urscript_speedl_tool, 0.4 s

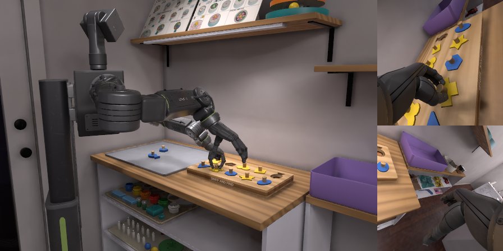R 119 262 889, 0 100 1, 98 0 -20, 81, tips 13 -10 103, 18 89 104, 3 90 105, -11 90 102, -24 88 86. L 125 428 1309, 0 100 0, -100 0 -7, 19, tips 11 -23 104, 20 -55 106, 5 -54 105, -9 -36 48, -18 -34 43. Base. Camera 480, 0 18 98, 100 1 0

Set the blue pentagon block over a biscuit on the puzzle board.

speedl(in_tool([0.000, 0.000, 0.000, 0.00, 0.00, 0.00]), a=5) # right
rq_move(0) # right
set_thumb([0.000, 0.000, 0.000]) # right
set_index([0.000, 0.000, 0.000]) # right
set_middle([0.000, 0.000, 0.000]) # right
set_ring([0.000, 0.000, 0.000]) # right
set_little([0.000, 0.000, 0.000]) # right
speedl(in_tool([-0.002, 0.000, -0.025, -0.01, 0.00, 0.02]), a=5) # left
rq_move(167) # left
set_thumb([0.004, 0.010, 0.000]) # left
set_index([0.000, -0.011, -0.001]) # left
set_middle([0.000, -0.006, 0.000]) # left
set_ring([0.000, 0.002, 0.010]) # left
set_little([0.002, 0.002, 0.009]) # left
set_base([0.000, 0.000, 0.000])
